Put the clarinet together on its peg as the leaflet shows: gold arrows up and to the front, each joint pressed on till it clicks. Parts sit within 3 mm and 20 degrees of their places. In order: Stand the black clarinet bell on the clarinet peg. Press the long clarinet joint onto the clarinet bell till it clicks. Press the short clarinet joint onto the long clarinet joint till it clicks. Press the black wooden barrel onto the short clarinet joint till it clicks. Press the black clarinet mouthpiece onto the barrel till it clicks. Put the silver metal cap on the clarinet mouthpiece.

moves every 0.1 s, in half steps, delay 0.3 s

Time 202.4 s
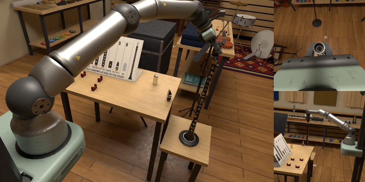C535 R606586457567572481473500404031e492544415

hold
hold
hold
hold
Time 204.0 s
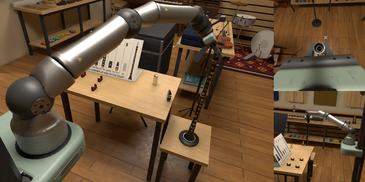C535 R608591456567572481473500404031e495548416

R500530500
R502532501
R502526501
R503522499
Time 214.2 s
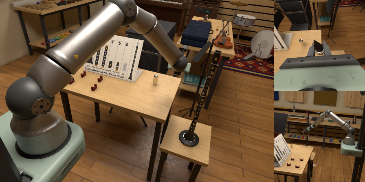C535 R571623486533556576592500461025e487533413

R555408463499568502500
R559412456498568503500
R559416452498568503500
R558418454498568503500
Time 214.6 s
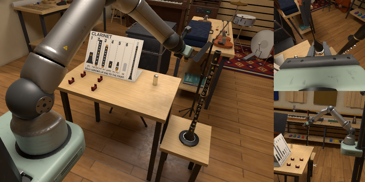C535 R579600480566555551561500421025e473521412

R556422454498568503500
R556430454498562503500
R553452459501550503500
R549480462501536503500
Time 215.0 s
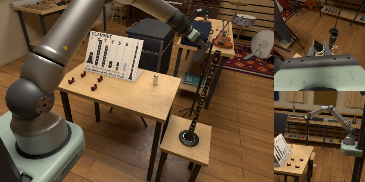C535 R592582469581558512514500401025e475521412

R545504469500520500500
R538520476498508499500
R526520483
R517514491
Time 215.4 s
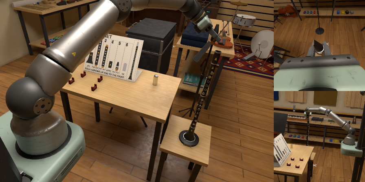C535 R604572459577561479474500403025e489538415

hold
hold
hold
hold
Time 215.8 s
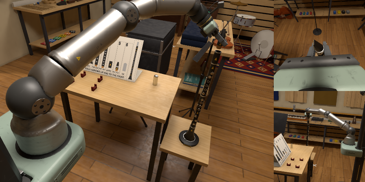C535 R609576456576561478472499404025e492542414

R500500500
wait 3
R500502500
R501506498502500501500
R501508498
R501510498
R500512500
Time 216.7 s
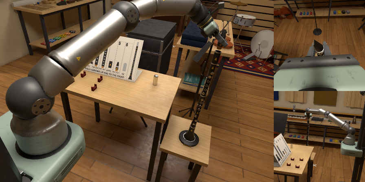C535 R609576456576560478472499404025e492542414

R500516500
R500518500
R500522500
R499526502
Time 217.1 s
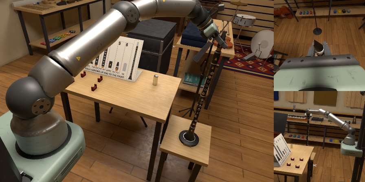C535 R609578456576561478472500404025e492542415

R500530500
R500530500500502500500
R502530501
R502526501
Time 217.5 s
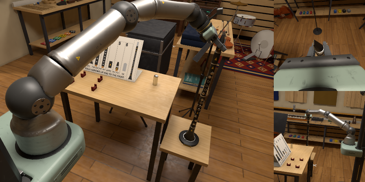C535 R609581456577561478472500404025e491542415

R502522501
R502518501
hold
R502516501
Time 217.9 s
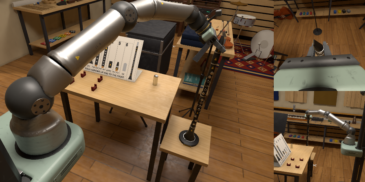C535 R609583456577560478472501404025e491542416

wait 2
R502510501
R502504501
R502496501
R500490500
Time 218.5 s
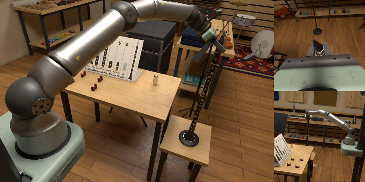C535 R609583456577560478472501404025e491542416

hold
hold
hold
hold
